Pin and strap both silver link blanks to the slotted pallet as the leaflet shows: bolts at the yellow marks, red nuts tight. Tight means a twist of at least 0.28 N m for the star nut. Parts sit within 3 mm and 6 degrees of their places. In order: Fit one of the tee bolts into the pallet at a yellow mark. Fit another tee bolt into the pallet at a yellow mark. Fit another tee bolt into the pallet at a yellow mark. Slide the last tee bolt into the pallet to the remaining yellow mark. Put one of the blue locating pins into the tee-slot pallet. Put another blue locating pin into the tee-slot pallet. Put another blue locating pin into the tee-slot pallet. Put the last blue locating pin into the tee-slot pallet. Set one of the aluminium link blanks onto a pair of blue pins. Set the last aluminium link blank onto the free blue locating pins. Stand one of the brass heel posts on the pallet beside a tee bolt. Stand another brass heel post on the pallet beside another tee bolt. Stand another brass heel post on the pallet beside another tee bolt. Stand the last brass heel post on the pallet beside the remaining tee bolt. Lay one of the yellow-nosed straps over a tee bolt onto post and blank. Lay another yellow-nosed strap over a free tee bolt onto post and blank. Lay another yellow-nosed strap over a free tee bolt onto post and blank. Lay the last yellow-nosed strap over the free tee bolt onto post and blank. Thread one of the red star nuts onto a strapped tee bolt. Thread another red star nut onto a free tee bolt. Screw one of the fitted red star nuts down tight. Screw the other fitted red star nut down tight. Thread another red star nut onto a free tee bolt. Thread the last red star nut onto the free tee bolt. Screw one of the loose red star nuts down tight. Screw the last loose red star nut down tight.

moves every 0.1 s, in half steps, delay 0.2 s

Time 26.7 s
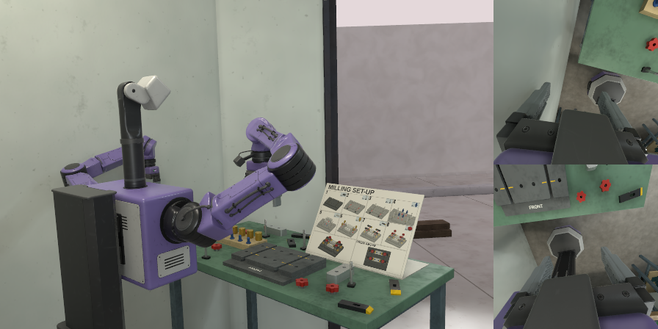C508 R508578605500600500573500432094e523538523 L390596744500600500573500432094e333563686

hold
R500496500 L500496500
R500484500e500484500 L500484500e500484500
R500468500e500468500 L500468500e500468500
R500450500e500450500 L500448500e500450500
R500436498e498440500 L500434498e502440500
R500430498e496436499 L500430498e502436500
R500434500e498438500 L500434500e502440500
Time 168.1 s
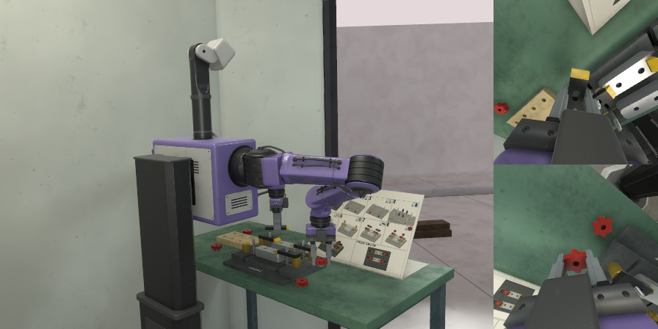C508 R554634632500600499400500505038e575548557 L521625707500600500477501403029e451538740

R468448628502470500500 L408458400500562502500e474476505
R468450626502472500500 L410478400500560502500e487490503
R472462619502474500500 L421510415500556502500
R475474605502476500500 L440538433498550502500
R483498576 L462552458498536502500
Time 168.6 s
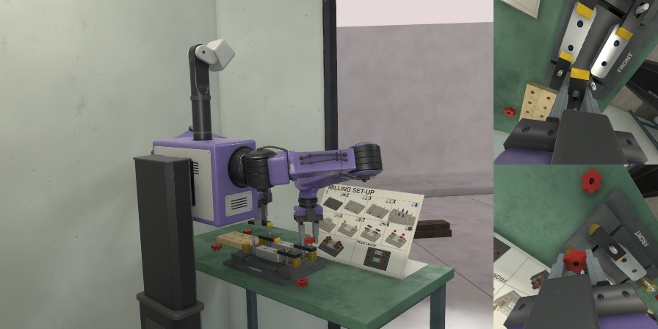C508 R547623657500600500401500484038e580542585 L504617688500600501439501421029e446533741

R489516547500490500500 L480550478
R496520520 L492532490500508500500
R499514506 L499516496
R500506500
R500502498
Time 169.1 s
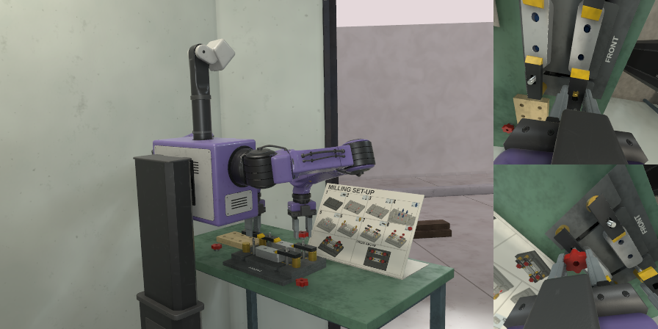C508 R544625667500600499403500477038e579542596 L499626682500600500427500431029e449538741

hold
hold
L498500502
L497502504
L495506503
L498510502
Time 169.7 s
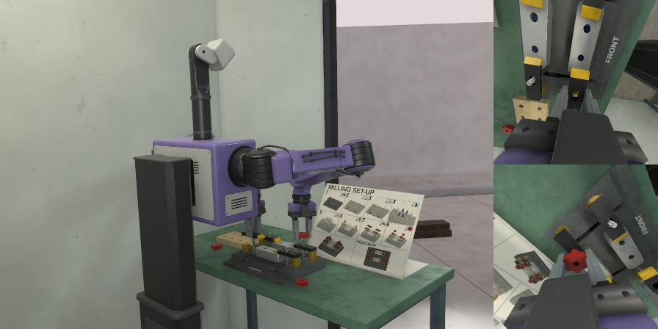C508 R545625667500600500403500477038e579543596 L499626682500600500427500431029e449538741

L498514502e497516504
L500516500
L500512500
hold
hold
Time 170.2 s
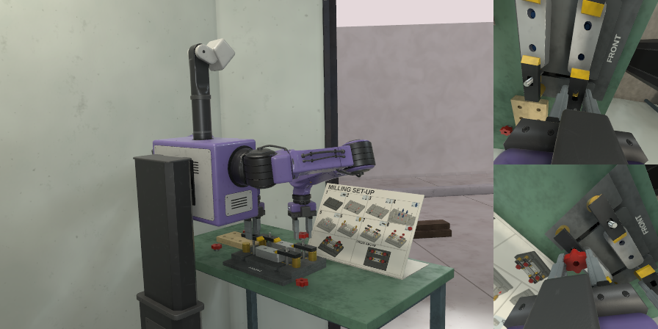C508 R545625667500600500403500477038e579542596 L499629683500600500427500431029e448541741

hold
L500518500
L500534500
L498536500
L498524498500500500518
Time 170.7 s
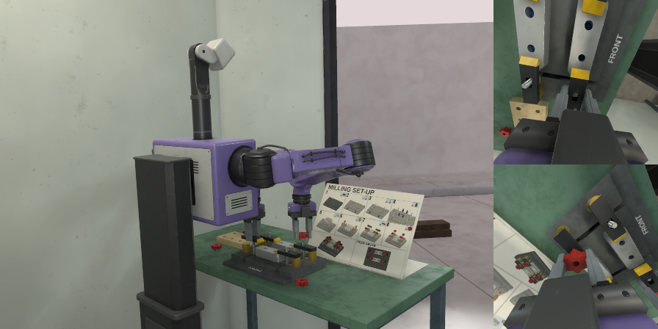C508 R544625667500600500403500477038e579542596 L499632683500600500427500431029e449542741

L500510500
hold
hold
L500496500
R502500500 L498478502
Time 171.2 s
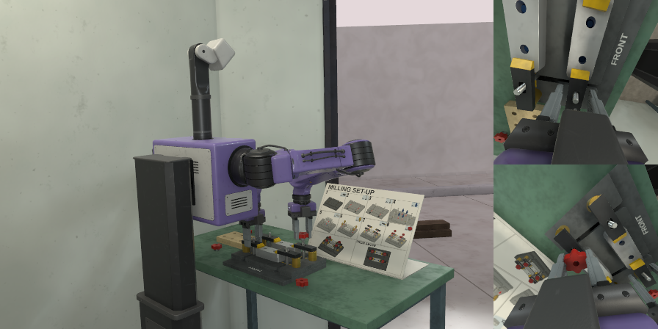C508 R544625667500600500403500477038e579542596 L499635683500600500427500431047e450544741

R504502501 L493458507500496500508e476476509
R504506501 L467456532500482500500e437476520
R502512500 L441468561500466500500
R500514500 L417494589500450500500
R498516502 L404514601500440500500e340506523
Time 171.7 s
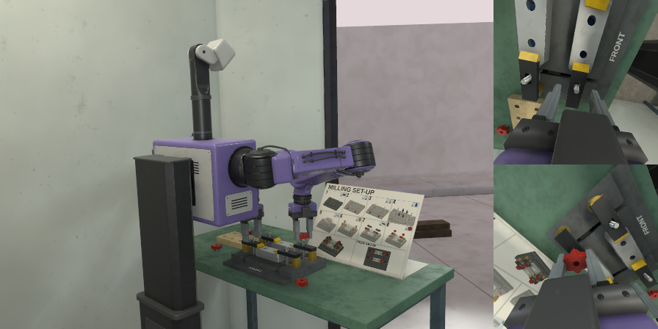C508 R545626667500600500403500477038e579543596 L495629687500600500433500426055e442540743

R498516502 L399528606500436500500e327520510
R498516500 L399532606500434500500e326528491
R500512498 L399534604500434502500e326534475
L402536603502434502500
L408542594502436502500
